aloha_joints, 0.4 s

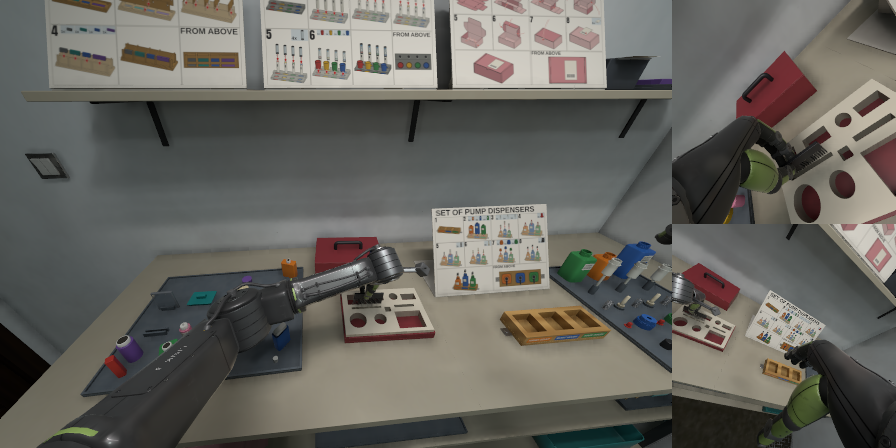R joints 120 72 -58 113 -81 115 -137, 333 -335 464, -1 0 -100, 100 0 -1, 96, tips 15 -12 123, 21 106 124, 4 106 125, -13 107 122, -28 104 102. L joints 68 5 -71 74 27 -94 71, 586 7 96, -3 10 -99, -97 -25 0, 0, tips 16 -38 124, 24 -54 125, 6 -53 125, -10 -43 56, -22 -42 51. Torso joints 462. Base. Head 10 30. Camera 112 13 605, 85 15 -51, 17 -99 0
[1.189, 0.086, -1.244, 1.286, 0.469, -1.647, 1.244, 0.00, 0.016, -0.038, 0.124, 0.024, -0.054, 0.125, 0.006, -0.053, 0.125, -0.010, -0.043, 0.056, -0.022, -0.042, 0.051, 2.098, 1.250, -1.011, 1.980, -1.417, 2.001, -2.390, 1.00, 0.015, -0.012, 0.123, 0.021, 0.106, 0.124, 0.004, 0.106, 0.125, -0.013, 0.107, 0.122, -0.028, 0.104, 0.102, 0.462, 0.000, 0.000, 0.000, 0.171, 0.528]

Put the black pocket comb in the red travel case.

[1.171, 0.128, -1.248, 1.335, 0.465, -1.588, 1.209, 0.00, 0.016, -0.050, 0.120, 0.023, -0.049, 0.123, 0.006, -0.047, 0.122, -0.010, -0.043, 0.056, -0.021, -0.042, 0.050, 2.098, 1.250, -1.011, 1.980, -1.417, 2.001, -2.390, 1.00, 0.015, -0.012, 0.123, 0.021, 0.106, 0.124, 0.004, 0.106, 0.125, -0.013, 0.107, 0.122, -0.028, 0.104, 0.102, 0.462, 0.000, 0.000, 0.000, 0.171, 0.528]
